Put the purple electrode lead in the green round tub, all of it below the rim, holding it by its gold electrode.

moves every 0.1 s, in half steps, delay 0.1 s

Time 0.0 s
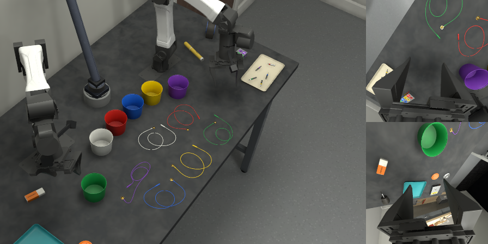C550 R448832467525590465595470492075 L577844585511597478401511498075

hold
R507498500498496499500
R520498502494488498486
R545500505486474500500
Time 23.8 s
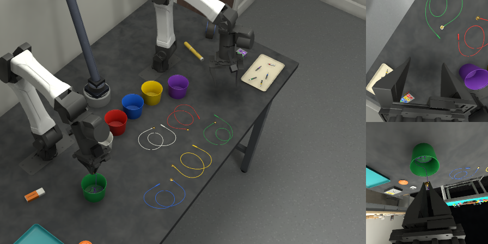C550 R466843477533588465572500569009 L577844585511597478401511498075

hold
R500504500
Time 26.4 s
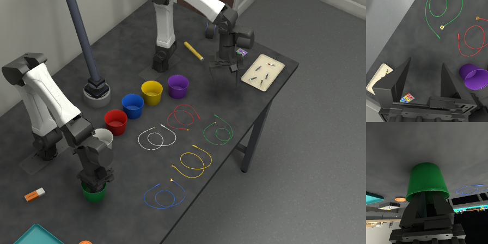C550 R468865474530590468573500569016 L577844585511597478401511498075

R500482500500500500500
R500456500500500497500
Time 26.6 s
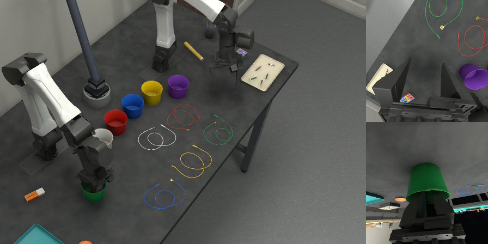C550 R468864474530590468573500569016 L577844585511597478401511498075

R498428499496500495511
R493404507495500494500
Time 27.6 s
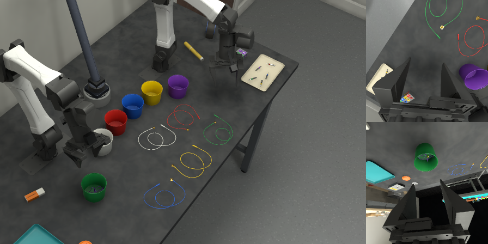C550 R462833481535587464572500569060 L577844585511597478401511498075

hold
hold
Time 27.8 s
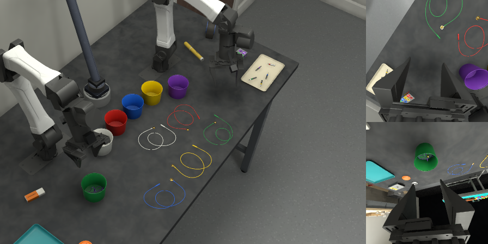C550 R462833481535587464572500569060 L577844585511597478401511498075

hold
hold
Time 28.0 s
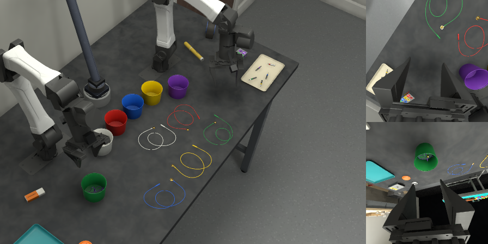C550 R462833481535587464572500569060 L577844585511597478401511498075

hold
hold
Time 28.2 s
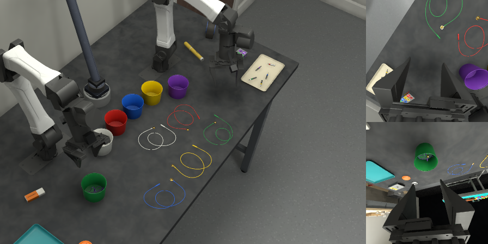C550 R462833481535587464572500569060 L577844585511597478401511498075

hold
hold
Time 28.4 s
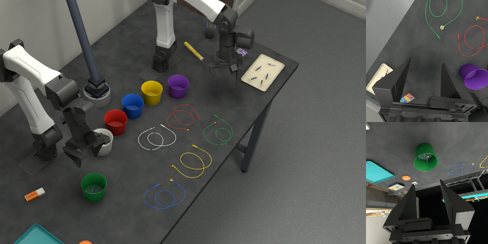C550 R462833481535587464572500569060 L577844585511597478401511498075

hold
hold
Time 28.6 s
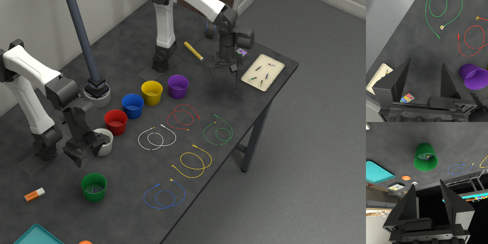C550 R462833481535587464572500569060 L577844585511597478401511498075

hold
hold
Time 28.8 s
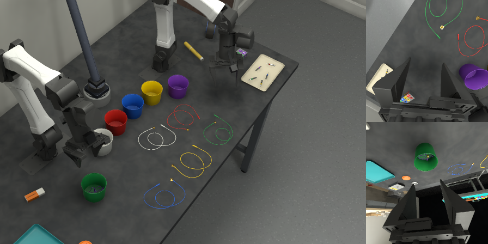C550 R462833481535587464572500569060 L577844585511597478401511498075

hold
hold
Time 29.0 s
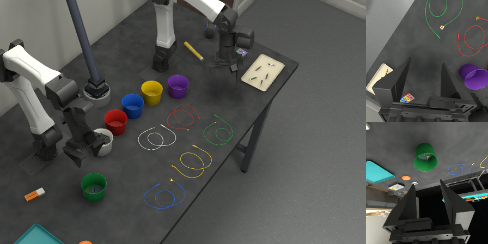C550 R462833481535587464572500569060 L577844585511597478401511498075

hold
hold
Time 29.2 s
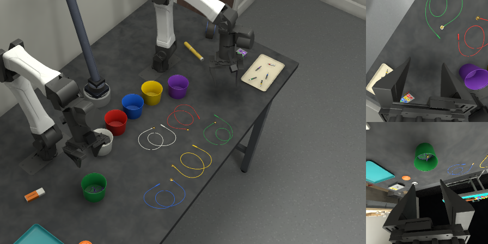C550 R462833481535587464572500569060 L577844585511597478401511498075

hold
hold
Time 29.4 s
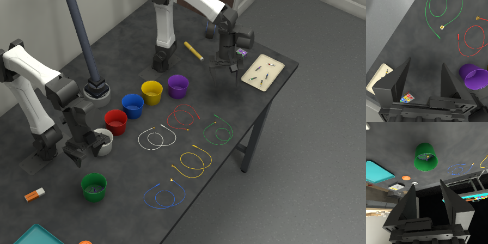C550 R462833481535587464572500569060 L577844585511597478401511498075

hold
hold
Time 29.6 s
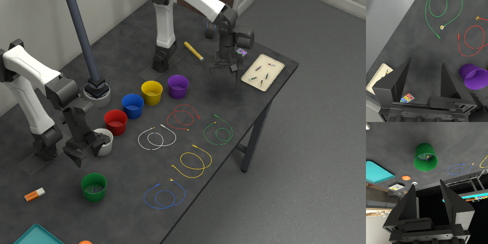C550 R462833481535587464572500569060 L577844585511597478401511498075

hold
hold
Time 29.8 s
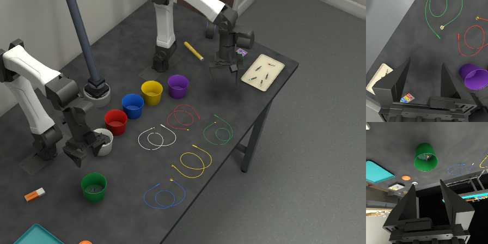C550 R462833481535587464572500569060 L577844585511597478401511498075

hold
hold
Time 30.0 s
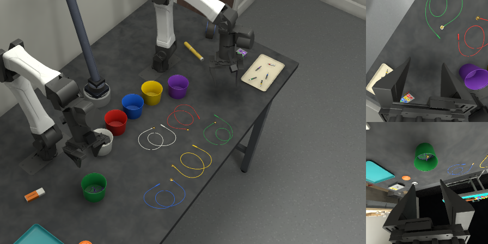C550 R462833481535587464572500569060 L577844585511597478401511498075

hold
hold
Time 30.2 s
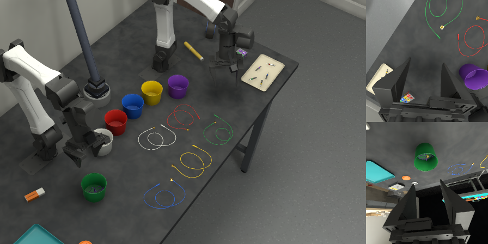C550 R462833481535587464572500569060 L577844585511597478401511498075

hold
hold
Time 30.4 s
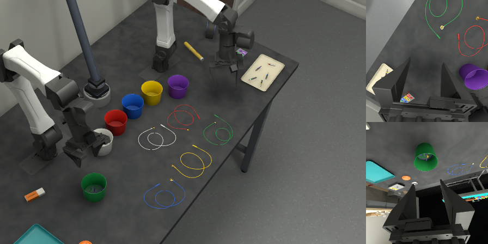C550 R462833481535587464572500569060 L577844585511597478401511498075

hold
hold
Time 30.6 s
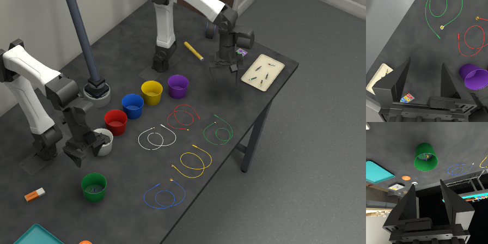C550 R462833481535587464572500569060 L577844585511597478401511498075

hold
hold
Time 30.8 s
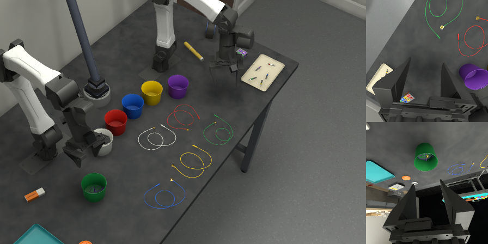C550 R462833481535587464572500569060 L577844585511597478401511498075

hold
hold
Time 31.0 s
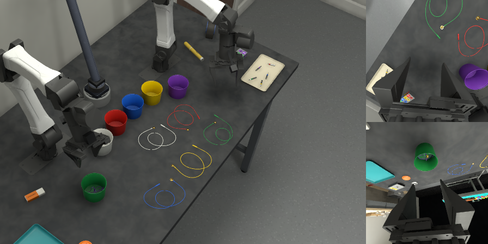C550 R462833481535587464572500569060 L577844585511597478401511498075

hold
hold
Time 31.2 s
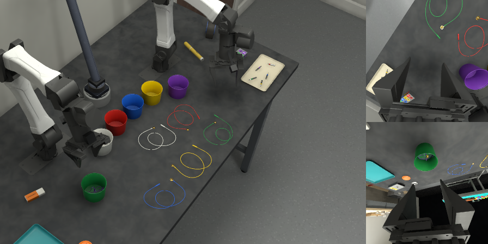C550 R462833481535587464572500569060 L577844585511597478401511498075

hold
hold
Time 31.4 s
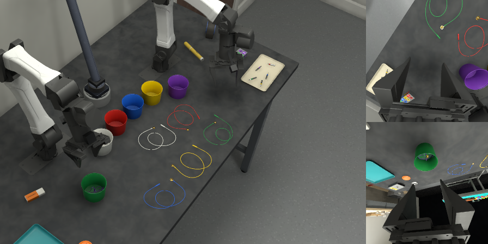C550 R462833481535587464572500569060 L577844585511597478401511498075

done
